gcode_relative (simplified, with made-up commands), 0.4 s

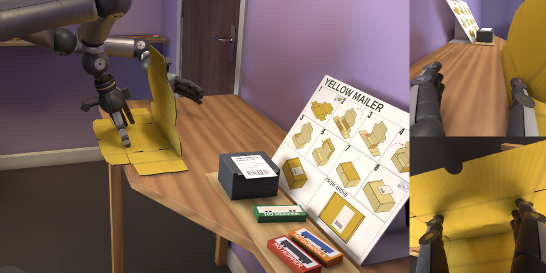R 482 -6 841, 35 0 -94, 13 99 5, 126, tips 0 -76 145, 23 76 146, 0 73 147, -23 73 147. L 681 95 900, 18 -95 -26, -98 -17 -9, 126, tips 0 74 146, 23 -74 147, 0 -74 147, -23 -74 147. Base. Camera 258 -1339 1386, 31 87 -38, 95 -32 5

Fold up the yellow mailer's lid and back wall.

T1 G91 G1 X-0.2 Y0.7 Z0.5 A0.0 B-1.6 C-0.1 S117.0
T1 M100 (thumb) 0.0 0.9 0.5
T1 M100 (index) 0.0 -1.4 0.4
T2 G91 G1 X-26.7 Y-5.0 Z-12.8 A2.0 B0.5 C-3.0 S126.1
T2 M100 (thumb) 0.0 0.9 -1.2
